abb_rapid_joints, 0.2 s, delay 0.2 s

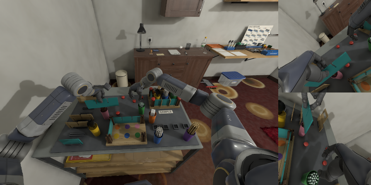R joints 30 77 -79 73 80 -61 -9, 600 -69 159, -2 -1 -100, 65 76 -2, 41, tips 15 19 125, 24 75 125, 6 74 125, -10 40 66, -22 39 59. L joints 37 70 -65 99 46 -89 41, 552 140 220, 1 0 -100, -99 11 -1, 0, tips 15 -40 124, 23 -55 125, 5 -53 125, -10 -42 56, -22 -42 51. Torso joints 598. Base. Camera 118 -13 646, 73 -12 -67, -16 -99 0
T_ROB_R: MoveAbsJ [29.7,77.3,-78.5,72.7,80.1,-61.3,-9.5], vmax, fine, tool0;
T_ROB_R: g_MoveTo 40.9;
T_ROB_R: Set_thumb [15.2,18.7,124.8];
T_ROB_R: Set_index [24.0,74.8,125.1];
T_ROB_R: Set_middle [6.0,74.3,125.0];
T_ROB_R: Set_ring [-9.8,39.9,65.7];
T_ROB_R: Set_little [-21.6,39.3,59.3];
T_ROB_L: MoveAbsJ [36.9,70.0,-65.0,99.0,45.5,-89.1,41.0], vmax, fine, tool0;
T_ROB_L: g_MoveTo 0.0;
T_ROB_L: Set_thumb [15.3,-40.1,124.5];
T_ROB_L: Set_index [23.4,-54.8,125.1];
T_ROB_L: Set_middle [5.3,-53.3,125.2];
T_ROB_L: Set_ring [-10.0,-42.1,56.3];
T_ROB_L: Set_little [-21.7,-41.6,51.3];
Set_torso [598.4];
Set_base [0.0,0.0,0.0];

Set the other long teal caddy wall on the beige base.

T_ROB_R: MoveAbsJ [18.0,77.8,-77.9,50.9,76.6,-54.7,-6.4], vmax, fine, tool0;
T_ROB_R: Set_thumb [15.3,18.7,124.8];
T_ROB_R: Set_index [23.9,73.8,125.1];
T_ROB_R: Set_middle [5.9,74.4,125.0];
T_ROB_R: Set_ring [-9.8,39.8,65.7];
T_ROB_R: Set_little [-21.6,39.3,58.6];
T_ROB_L: MoveAbsJ [29.3,69.3,-67.5,112.0,42.3,-100.2,57.2], vmax, fine, tool0;
T_ROB_L: Set_thumb [17.0,-55.4,118.6];
T_ROB_L: Set_index [22.0,-47.6,122.3];
T_ROB_L: Set_middle [5.1,-44.8,120.7];
T_ROB_L: Set_ring [-10.4,-41.6,56.8];
T_ROB_L: Set_little [-21.0,-40.8,51.9];
